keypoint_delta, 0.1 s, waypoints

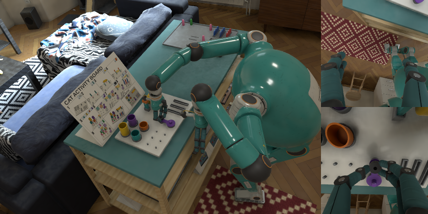R -153 1067 943, 1 100 0, 42 0 91, 17, tips 0 -18 145, 12 18 146, -12 15 146. L 41 916 693, 0 100 0, 30 0 95, 126, tips 0 75 145, 12 -74 147, -12 -74 147. Base. Camera 1923, -11 72 69, 99 14 0

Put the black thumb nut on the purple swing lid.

R499500500508500490488501510t500496500i500504500m500504500 L500501500 B500500500
